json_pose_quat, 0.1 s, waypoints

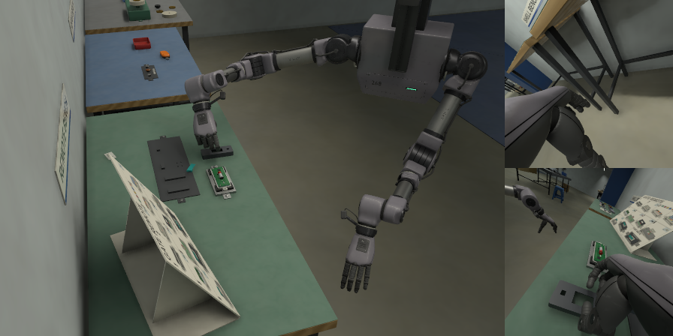R 461 -530 830, -12 15 -98, 86 51 -3, 12, tips 16 28 108, 23 65 109, 5 43 74, -11 40 66, -27 37 59. L 623 26 596, 0 0 -100, -100 -1 0, 96, tips 15 12 123, 26 -105 124, 5 -106 125, -16 -106 122, -40 -102 103. Base. Camera 1644 136 1673, -75 -33 -57, -41 91 0
{"right": {"position": [0.461, -0.530, 0.830], "rotation": [0.092, -0.495, -0.863, -0.034], "gripper": 0.012, "thumb": [0.016, 0.028, 0.108], "index": [0.023, 0.065, 0.109], "middle": [0.005, 0.043, 0.074], "ring": [-0.011, 0.040, 0.066], "little": [-0.027, 0.037, 0.059]}, "left": {"position": [0.623, 0.026, 0.596], "rotation": [0.000, -0.709, 0.705, 0.000], "gripper": 0.096, "thumb": [0.015, 0.012, 0.123], "index": [0.026, -0.105, 0.124], "middle": [0.005, -0.106, 0.125], "ring": [-0.016, -0.106, 0.122], "little": [-0.040, -0.102, 0.103]}, "base": [0.000, 0.000, 0.000]}

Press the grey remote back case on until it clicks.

{"right": {"position": [0.461, -0.530, 0.827], "gripper": 0.026, "thumb": [0.015, 0.016, 0.109], "index": [0.024, 0.076, 0.110], "middle": [0.005, 0.044, 0.074], "ring": [-0.012, 0.040, 0.065], "little": [-0.027, 0.038, 0.059]}, "left": {"position": [0.622, 0.026, 0.595]}}
